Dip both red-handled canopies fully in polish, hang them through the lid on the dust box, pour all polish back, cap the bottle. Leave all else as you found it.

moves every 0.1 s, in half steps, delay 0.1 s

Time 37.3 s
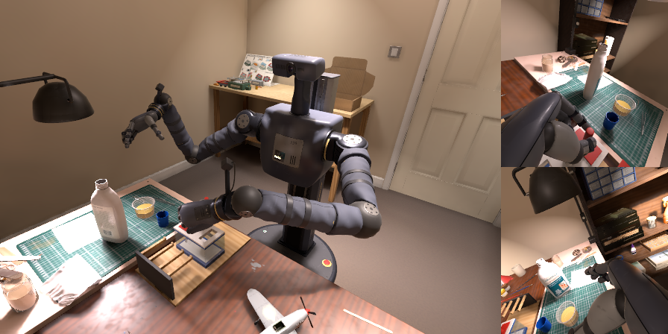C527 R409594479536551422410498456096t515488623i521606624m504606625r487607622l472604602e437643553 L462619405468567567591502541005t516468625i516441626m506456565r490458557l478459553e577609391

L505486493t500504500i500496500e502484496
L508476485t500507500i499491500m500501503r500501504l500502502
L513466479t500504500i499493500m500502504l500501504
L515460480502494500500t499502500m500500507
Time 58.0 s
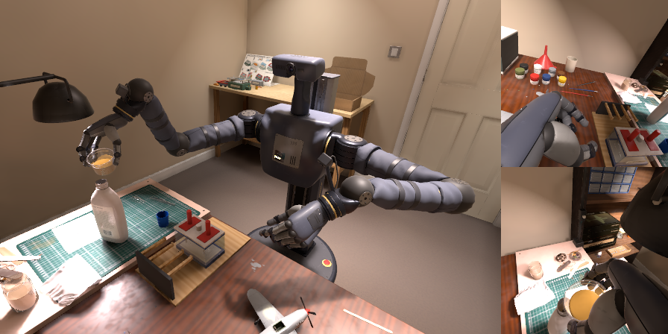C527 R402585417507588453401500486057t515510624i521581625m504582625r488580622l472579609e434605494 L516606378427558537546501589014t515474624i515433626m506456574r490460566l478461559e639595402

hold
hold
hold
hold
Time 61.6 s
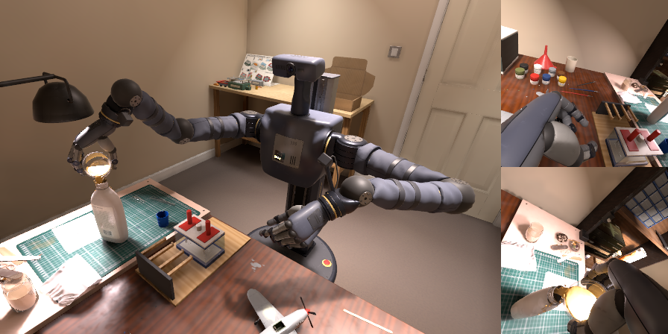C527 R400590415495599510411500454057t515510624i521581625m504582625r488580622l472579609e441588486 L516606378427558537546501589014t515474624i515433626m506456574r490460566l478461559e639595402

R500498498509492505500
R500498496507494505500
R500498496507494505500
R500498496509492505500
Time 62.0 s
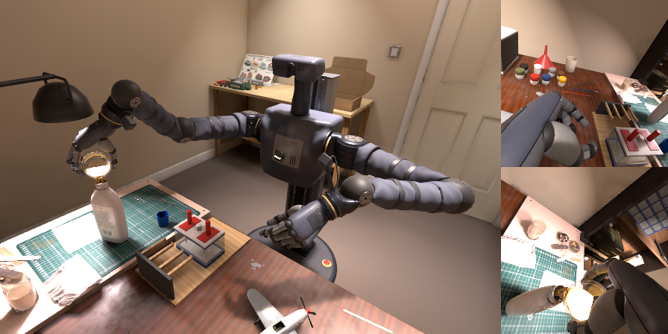C527 R400590415490598516414500449057t515510624i521581625m504582625r488580622l472579609e442586484 L516606378427558537546501589014t515474624i515433626m506456574r490460566l478461559e639595402

R500498496509492505500
R500498496507494505500
R500498498507492507500
R500498498509492507500
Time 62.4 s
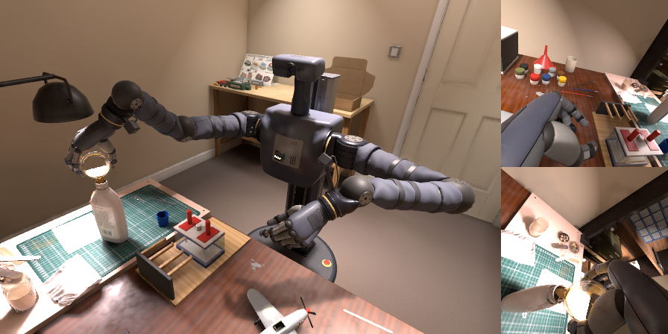C527 R400589414486597521417500445057t515510624i521581625m504582625r488580622l472579609e443585483 L516606378427558537546501589014t515474624i515433626m506456574r490460566l478461559e639595402

R500500496509494505500
R502498496507494505500
R502498496507492507500
R502498496507492507500
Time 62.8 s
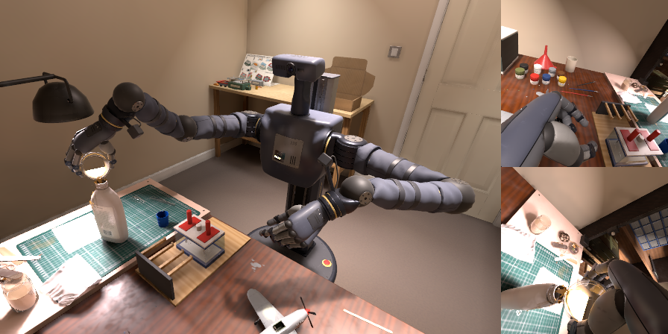C527 R400589413480594527420500440057t515510624i521581625m504582625r488580622l472579609e444584482 L516606378427558537546501589014t515474624i515433626m506456574r490460566l478461559e639595402

R502498496507492505500
R500498496507492507500
R502498496507494507500
R502500498507494507500
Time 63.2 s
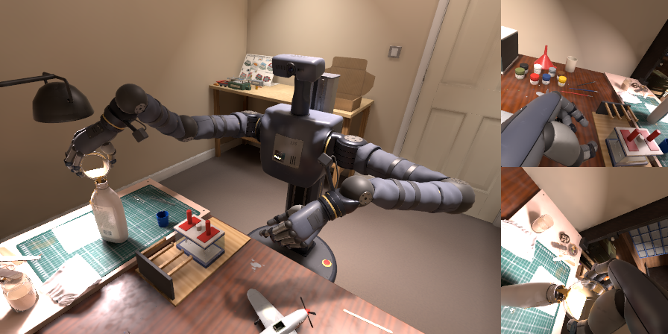C527 R400589413473591531424500435057t515510624i521581625m504582625r488580622l472579609e445584482 L516606378427558537546501589014t515474624i515433626m506456574r490460566l478461559e639595402

R502498496507492507500
R502498496507492507500
hold
R500500500
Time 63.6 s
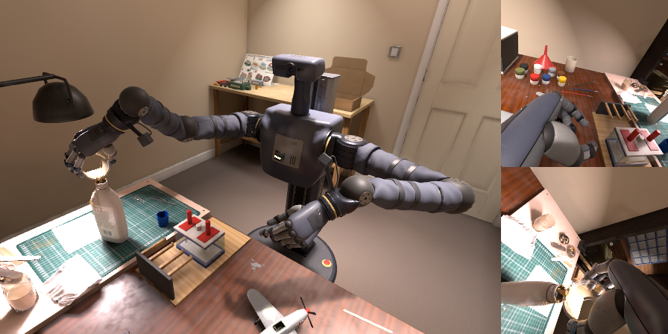C527 R400588412468588534427499432057t515510624i521581625m504582625r488580622l472579609e446584481 L516606378427558537546501589014t515474624i515433626m506456574r490460566l478461559e639595402

hold
hold
R500500500502500500500
R502500498506496503500
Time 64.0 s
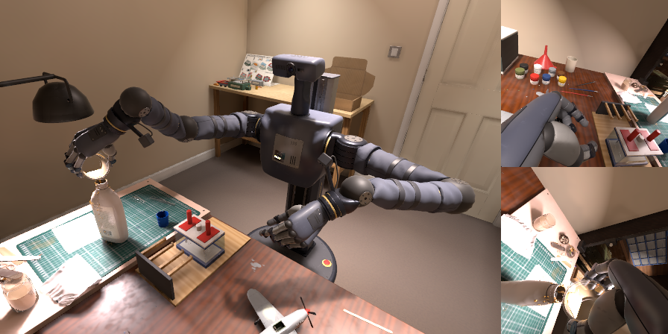C527 R400588412466588534428499431057t515510624i521581625m504582625r488580622l472579609e446584481 L516606378427558537546501589014t515474624i515433626m506456574r490460566l478461559e639595402

R502498496507492507500e498494502
R502498496509490509500
R504498499509490509500
R504500497509490511500
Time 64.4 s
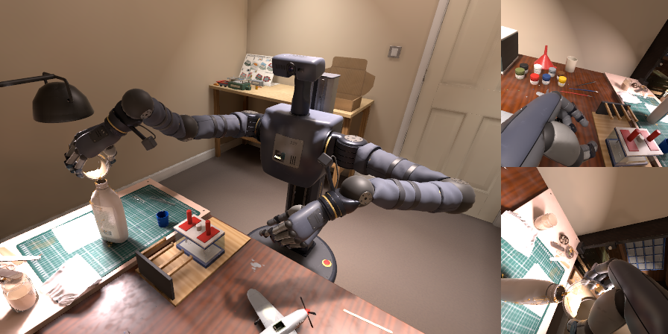C527 R400588411461584537431500427057t515510624i521581625m504582625r488580622l472579609e445583481 L516606378427558537546501589014t515474624i515433626m506456574r490460566l478461559e639595402

R505500495511490511500
R505500495512488514500
R507498495512486514500
R504498497510486515500
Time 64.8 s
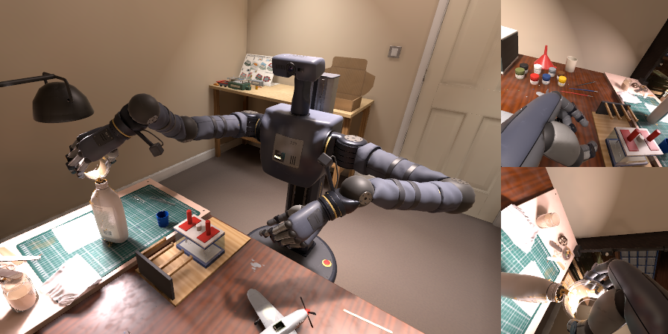C527 R401588410450577540437500422057t515510624i521581625m504582625r488580622l472579609e445585481 L516606378427558537546501589014t515474624i515433626m506456574r490460566l478461559e639595402

R504500497510486515500
R507502495512488516500
R509502495512492518500
R509500495512496518500
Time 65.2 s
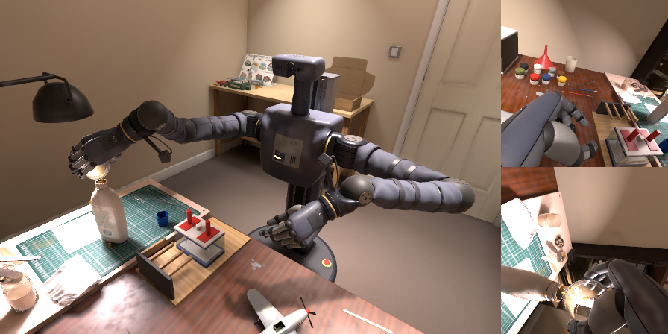C527 R401587409438567540446500416057t515510624i521581625m504582625r488580622l472579609e444587482 L516606378427558537546501589014t515474624i515433626m506456574r490460566l478461559e639595402

R506500497512498518500
R506500497510500517500
R506502497510500515500
R506502497510500515500
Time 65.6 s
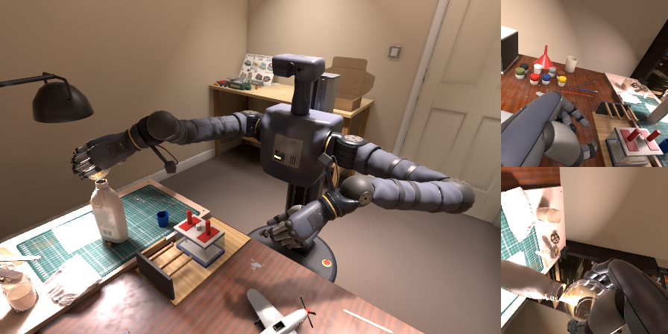C527 R403587409429555544447500415057t515510624i521581625m504582625r488580622l472579609e444588482 L516606378427558537546501589014t515474624i515433626m506456574r490460566l478461559e639595402

R506502497510500517500
R506502497510500517500
R504502497510500515500
R502502498507500509500
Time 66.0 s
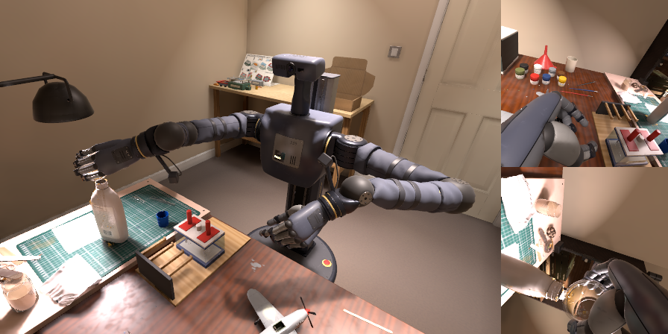C527 R404587408423542548447500415057t515510624i521581625m504582625r488580622l472579609e445589481 L516606378427558537546501589014t515474624i515433626m506456574r490460566l478461559e639595402

hold
hold
hold
Rr501498499
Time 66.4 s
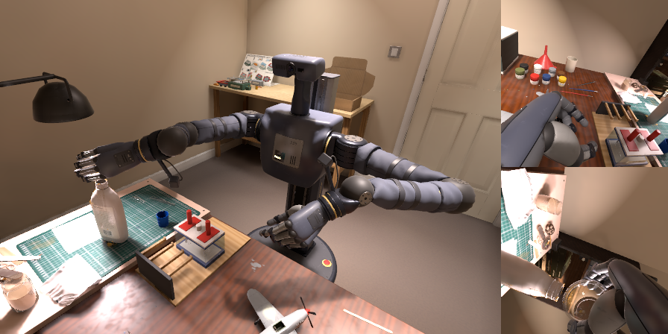C527 R404587408421537549447500415057t515510624i521581625m504582625r488580622l472579609e445589480 L516606378427558537546501589014t515474624i515433626m506456574r490460566l478461559e639595402

hold
R500498500
hold
hold
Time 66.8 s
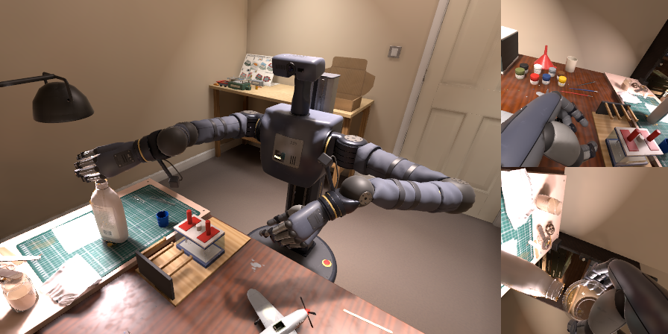C527 R404587408421537549447500415057t515510624i521581625m504582625r488579621l472579609e445589480 L516606378427558537546501589014t515474624i515433626m506456574r490460566l478461559e639595402

hold
R500500502497500496500
R498498504493500491500
R493496505488500482500
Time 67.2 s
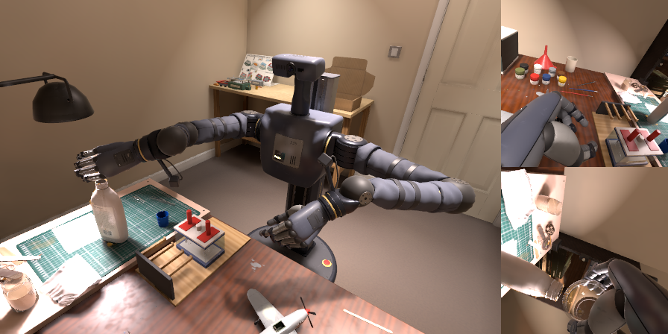C527 R404587408422539548448500415057t515510624i521581625m504582625r488579621l472579609e445589480 L516606378427558537546501589014t515474624i515433626m506456574r490460566l478461559e639595402

R491496505485500476500
R489494507483502474500
R489494509481506473500
R489496509479510473500
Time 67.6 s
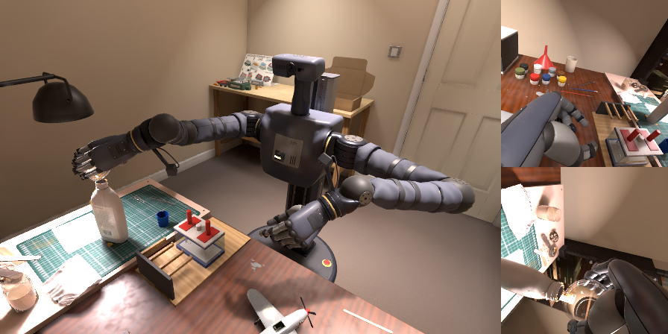C527 R403587408428553545447500415057t515510624i521581625m504582625r488579621l472579609e444588481 L516606378427558537546501589014t515474624i515433626m506456574r490460566l478461559e639595402

R491496507481512473500
R491496507481514475500
R493498507481518477500
R493498509480520479500
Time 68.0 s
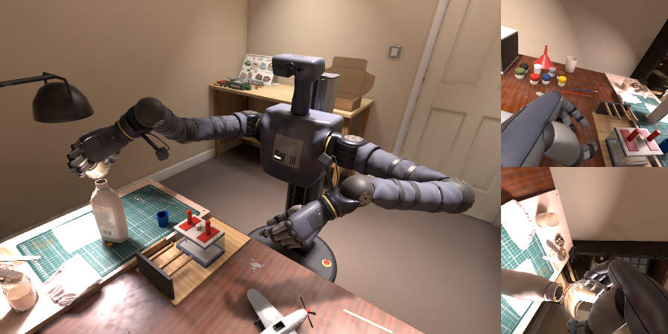C527 R401586410446574540440499420057t515510624i521581625m504582625r488579621l472579609e445585481 L516606378427558537546501589014t515474624i515433626m506456574r490460566l478461559e639595402

R493496509480520479500
R493496511480520479500
R493498511480520481500
R493498511478520481500e493492511
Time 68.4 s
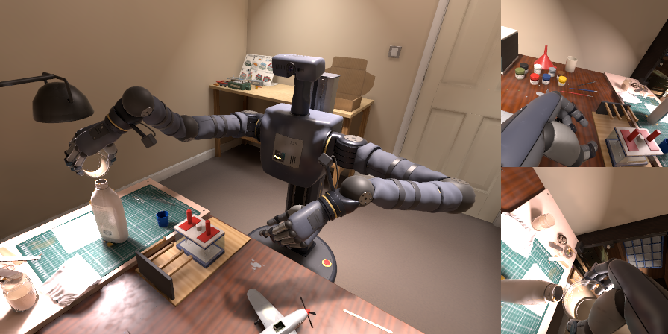C527 R400587412465587535428499431057t515510624i521581625m504582625r488579621l472579609e446583481 L516606378427558537546501589014t515474624i515433626m506456574r490460566l478461559e639595402

R494498513478520483500
R494498515478520483500
R496500516476520483500
R496500516476520485500
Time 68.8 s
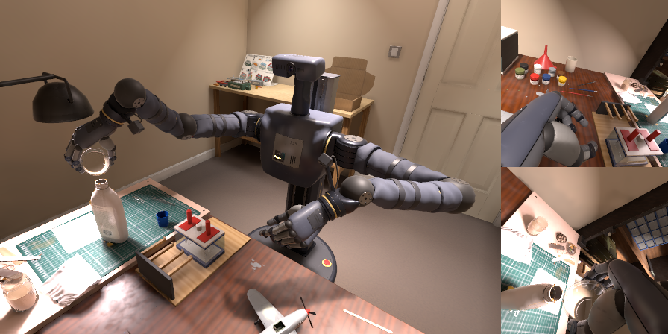C527 R400587414482595524418499443057t515510624i521581625m504582625r488579621l472578609e444582483 L516606378427558537546501589014t515474624i515433626m506456574r490460566l478461559e639595402

R496498518475520487500
R498498518475520487500m500498500r499499500
R498502520475518487500
R503512527473516487500
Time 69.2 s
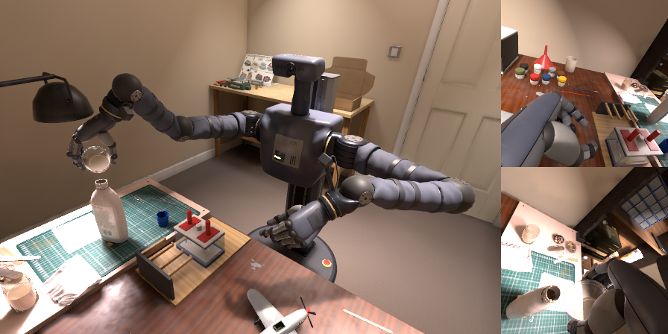C527 R399587417495600507410498456056t515510624i521581625m504582625r488579621l472578609e440587487 L516606378427558537546501589014t515474624i515433626m506456574r490460566l478461559e639595402

R510526537471514488500
R515542544469512490500
R521554545469510490500
R525564539469510490500e482600564
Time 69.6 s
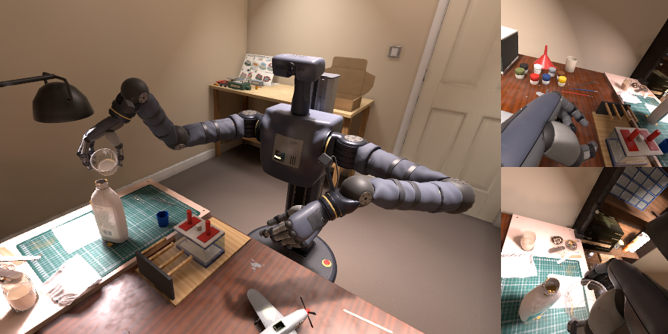C527 R401592424503599485406497466056t515510624i521581625m504582625r487579621l472578609e433601496 L516606378427558537546501589014t515474624i515433626m506456574r490460566l478461559e639595402

R528570536469510490500e490596565
R528574532469510490500
R529578530469510490500
R529578528469508490500
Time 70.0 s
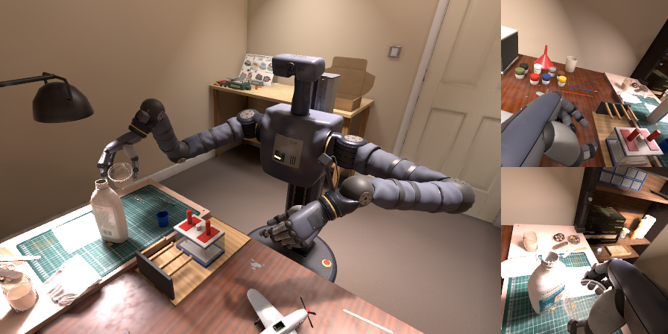C527 R407606431507592461403497475056t515510624i521581625m504582625r487579621l472578609e430622510 L516606378427558537546501589014t515474624i515433626m506456574r490460566l478461559e639595402

R529578526469508490500
R525578523469510492500
R522574519471508492500
R516566514477506493500
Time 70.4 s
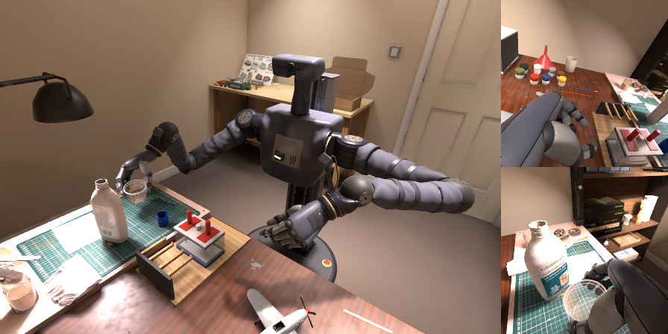C527 R413623436509579440402498482056t515510624i521581625m504582625r487579621l472578609e437644525 L516606378427558537546501589014t515474624i515433626m506456574r490460566l478461559e639595402

R513556510483506494500
R507542505490504497500
R502528502
R500520500
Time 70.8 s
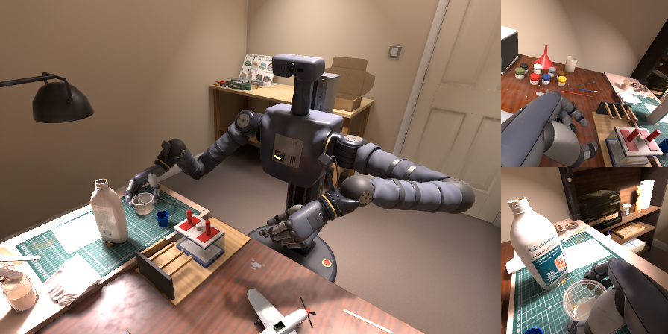C527 R416634437510570430401500486056t515510624i521581625m504582625r487579621l472578609e445655535 L516606378427558537546501589014t515474624i515433626m506456574r490460566l478461559e639595402

R500516500
R500510500
hold
hold
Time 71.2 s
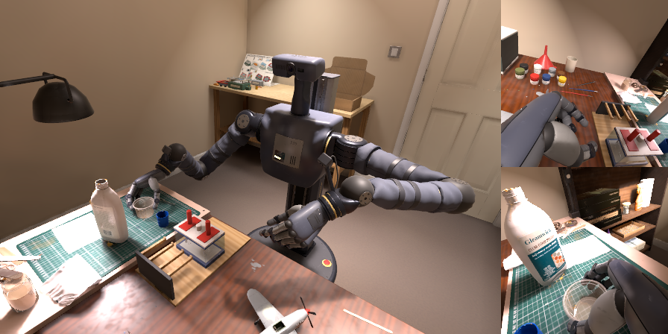C527 R416638438509570429401500487056t515510624i521581625m504582625r487579621l472578609e447656537 L516606378427558537546501589014t515474624i515433626m506456574r490460566l478461559e639595402

hold
hold
hold
hold
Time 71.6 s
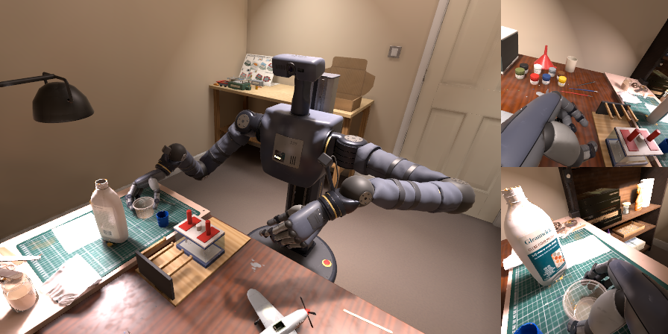C527 R416638437509570429401500487056t515510624i521581625m504582625r487579621l472578609e447656537 L516606378427558537546501589014t515474624i515433626m506456574r490460566l478461559e639595402

hold
hold
hold
Lt500501501i500498500m500500501
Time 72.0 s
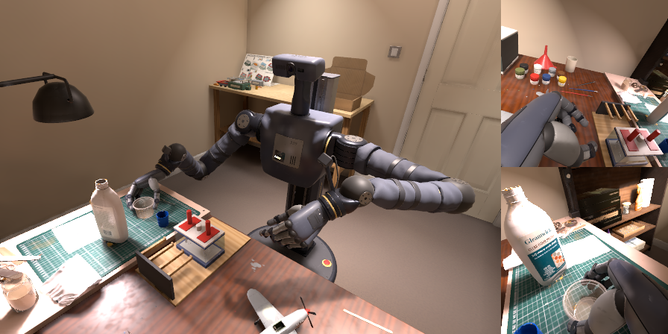C527 R416638437509570429401500487056t515510624i521581625m504582625r487579621l472578609e447656537 L516606378427558537546501589014t515474624i515433626m506456574r490460566l478461559e639595402

Lt500509502i500489502m499499511r500500503l501500501
Lt500522502i500476501m498491532r499499525l501502515
Lt500530500i502472500m497462547r498473551l499491538
Lt500529497i505474497m498441539r496444551l494460547
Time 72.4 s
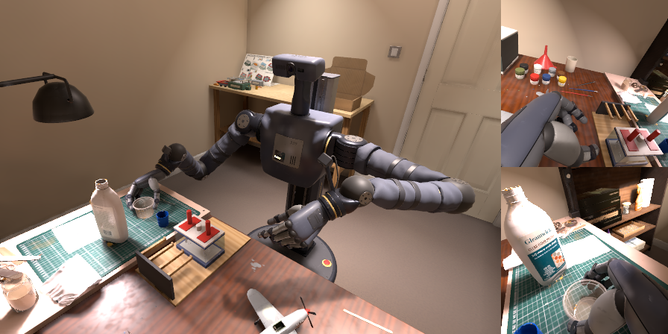C527 R416638438509570429401500487056t515510624i521581625m504582625r487579621l472578609e447656537 L516606378427558537546501589028t515482626i515421628m506456587r490461572l479462562e639595402

Lt500520497i506483497m499447520r499442531l490438530
Lm501470503r500461507l493448508
Lt500504499i502497499m501489499r501484498l499473495
Lr500490498l502490496
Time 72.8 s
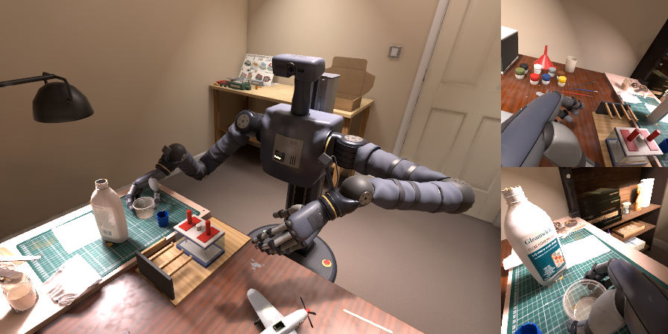C527 R416638438509570429401500487056t515510624i521581625m504582625r487579621l472578609e447656537 L516606378427558537546501589096t515511623i521395624m504397626r488404623l471408608e639595402

hold
Ll500496498
Ll500497498
hold
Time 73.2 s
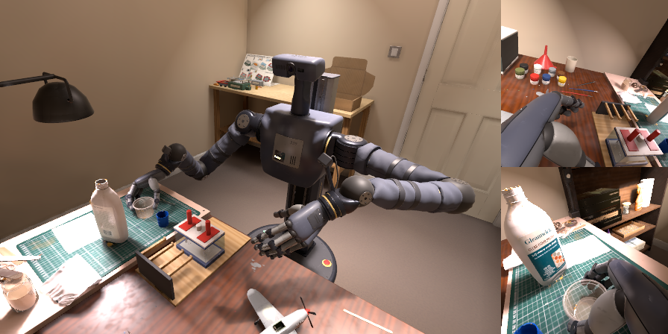C527 R416638438509570429401500487056t515510624i521581625m504582625r487579621l472578609e447656537 L516606378427558537546501589096t515512623i521394624m504394625r488394621l472398603e639595402

Rt500503500i500498500m500499500 L494502503t500492501i500512501m500509500r500509500l500504503
Rt499500500i500499500m500499500r500499500 L483504510t500489501i500516501m500512500r500513500l500508504
R500498500t500498500i500502500m500502500r500502500l500502500 L463510522499504496500t500487501i500514501m500512500r500513500
R500496500t500497500i500503500m500503500r500503500l500503500 L444516531495506491500t500487500i500512500m500512500r500513500l500504502e453488474
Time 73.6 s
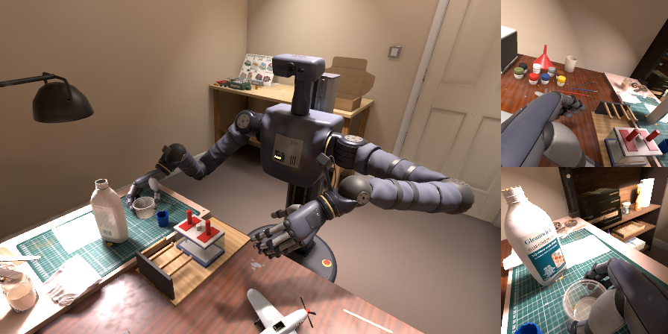C527 R416638438509570429401500487057t515510624i521581625m504582625r487579621l472578609e447656537 L515607378427558537546501589094t515508624i521401625m504398625r488398621l472398603e638595401

Rt500497500i500505500m500505500r500505500l500505500 L429518540493506491500t500487500i500505500m500512500r500512500l500508503e435486468
R500498500t500492500i500509500m500508500r500511500l500510500 L420518547493506491500t500494500i500504500m500510500r500506500l500511503e420492466
R499492506t500490500i500511500m500511500r500514500l501513498e497492510 L416522548493508489500t500495500i500503500m500505500r500504500
R498484516t501493500r500511500 L414520548491508489500m500499500
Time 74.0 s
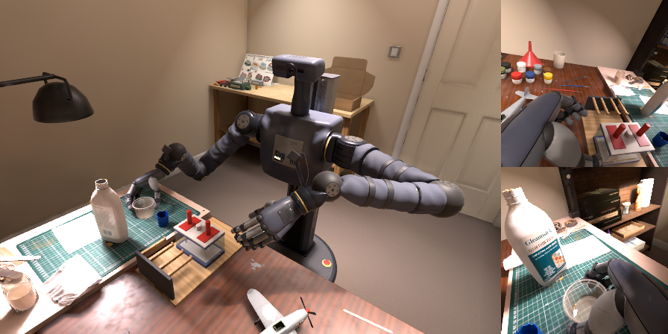C527 R416637438509570429401500487067t514505624i521587625m504587625r487585621l472585610e446657536 L500611387433564538550501586061t515491624i521415625m504415625r488416621l472410608e624594394

R497476526l500506497 L412518548491508489500t500493500i500504500m499500500
R496472532 L412516548492508487500t500499500i500501500m500501500
R494466535 L412512546492508487500t500495500i500503500m500504500
R493464539498498500500 L412508546489508489500t500502500i500499500m500502500
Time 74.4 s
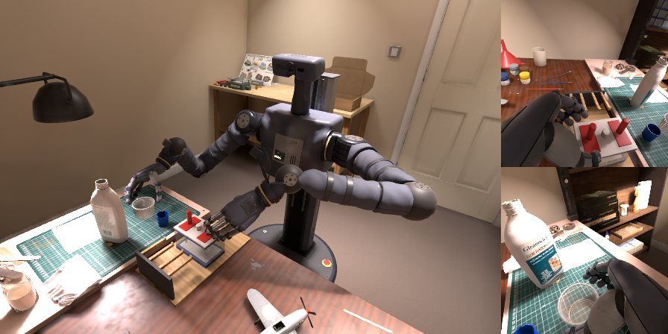C527 R415633442509570429401500487082t515498624i521595625m504595625r487596621l473594608e444654539 L481615397442572538556501583055t515487624i521418626m504416625r488417621l472415609e602592389

R480460548496494500500 L412508548489508489500
R461454558494490499500 L410506547492508487500m500499500e389480517
R444452566492486497500 L412510548492508487500e392474525
R433454568490484497500 L413516550491508489500
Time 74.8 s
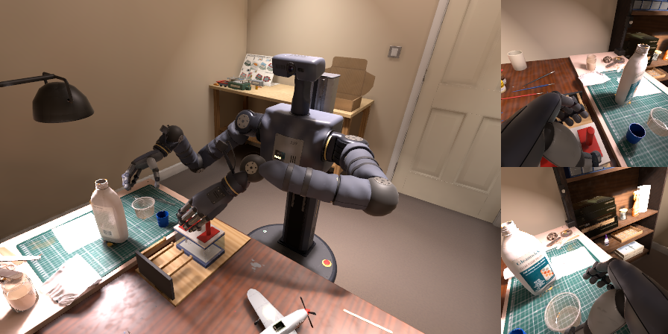C527 R411624452512568428401500483082t515498624i521595625m504595625r487596621l473593608e441650546 L461618407452580537562501579055t515488624i521418626m504418625r488417621l472415609e578589390

R427454566490484497500 L423524549491506491500
R426458563490484497500 L436536547493504491500
R426460561490486499500 L451536540495504495500
R430462558490486499500 L468528528496502498500
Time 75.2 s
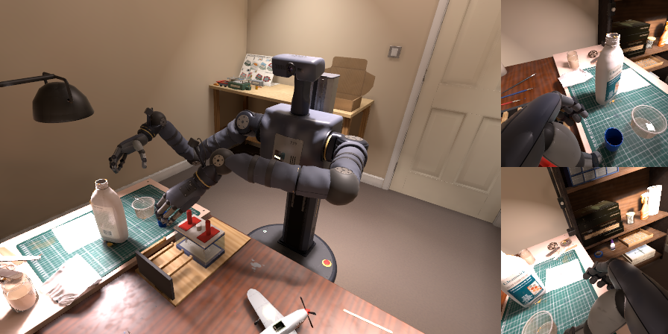C527 R396614467523563426404501471082t515498624i521595625m504596625r487596621l473593608e438644555 L445623417461585534566500575056t515489624i521418626m504418625r488417621l472415609e558587397

R444468549492488499500 L484518514
R460478533494494499500 L495508505500500500500e496496503
R478488517498498500500
R491494507
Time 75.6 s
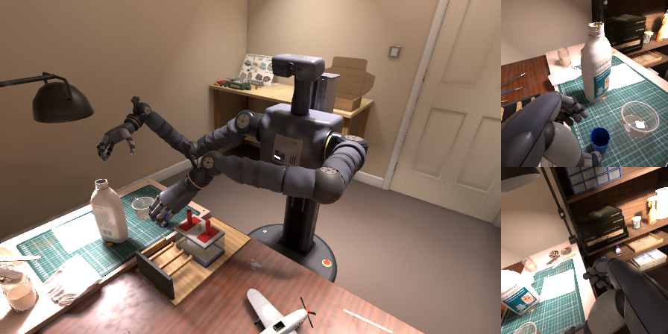C527 R383607477530558424407500463082t515498624i521595625m504596625r487596621l473593608e435639556 L440628421462586533567500575056t515489624i521418626m504418625r488417621l472415609e552589399

R498498502500500500500
hold
hold
R502500500 L498508504
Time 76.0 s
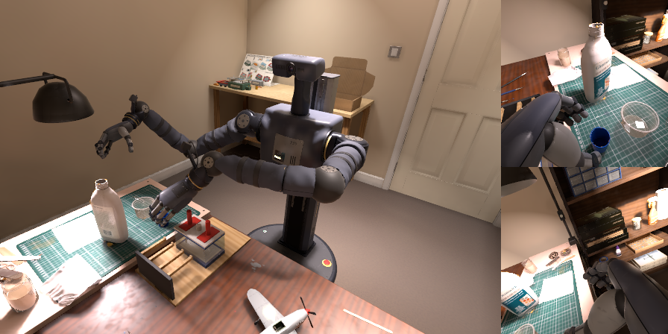C527 R382606478531557424407500462082t515498624i521595625m504596625r487596621l473593608e435638557 L440628421462586533567500575056t515489624i521418626m504418625r488417621l472415609e553588399

L493518507
L489528511
L487530510
L489528511500502498500
